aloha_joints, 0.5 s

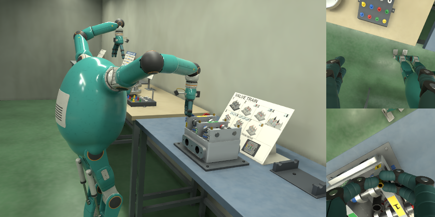R joints 82 122 -77 123 108 -80 -33, 278 -469 1034, 0 0 -100, 61 79 0, 2, tips 0 -11 129, 12 6 129, -12 9 131. L joints 165 97 -130 94 -60 110 -68, 337 430 1255, 0 0 -100, 0 -100 0, 126, tips 0 75 145, 12 -74 147, -12 -74 147. Torso joints 485. Base. Camera -638 -1468 1400, 58 77 -24, 81 -59 7
[2.880, 1.694, -2.274, 1.639, -1.046, 1.926, -1.183, 1.00, 0.000, 0.075, 0.145, 0.012, -0.074, 0.147, -0.012, -0.074, 0.147, 1.423, 2.122, -1.336, 2.141, 1.890, -1.405, -0.585, 0.01, 0.000, -0.011, 0.129, 0.012, 0.006, 0.129, -0.012, 0.009, 0.131, 0.485, 0.000, 0.000, 0.000]

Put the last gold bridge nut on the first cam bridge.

[2.886, 1.696, -2.271, 1.639, -1.047, 1.931, -1.181, 1.00, 0.000, 0.075, 0.145, 0.012, -0.074, 0.147, -0.012, -0.074, 0.147, 1.439, 2.100, -1.336, 2.125, 1.886, -1.419, 0.490, 0.00, 0.000, -0.010, 0.127, 0.012, 0.006, 0.129, -0.012, 0.005, 0.128, 0.484, 0.000, 0.000, 0.000]
